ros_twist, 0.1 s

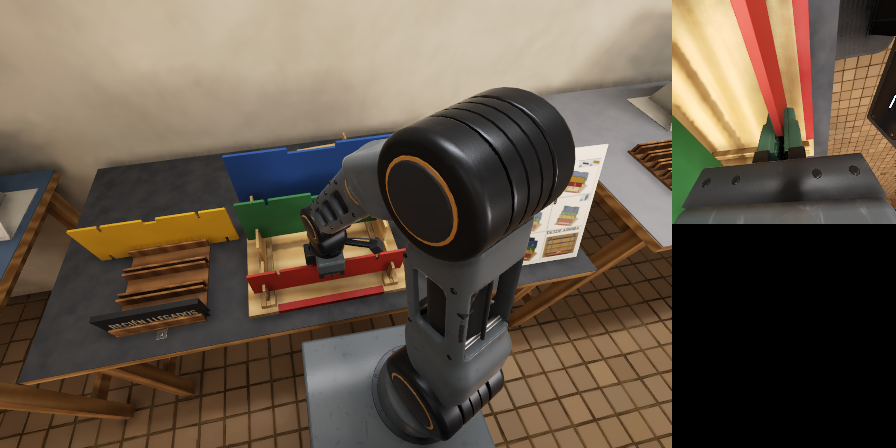R 328 118 105, 0 -1 -100, -100 -3 0, 6. Base. Camera 11 154 720, 58 -10 -81, -17 -99 0

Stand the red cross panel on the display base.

twist: {linear: {x: 0.000, y: 0.000, z: 0.000}, angular: {x: 0.00, y: 0.00, z: 0.00}}
gripper: {position: 0.024}
cmd_vel: {linear: {x: 0.000, y: 0.000}, angular: {z: 0.00}}
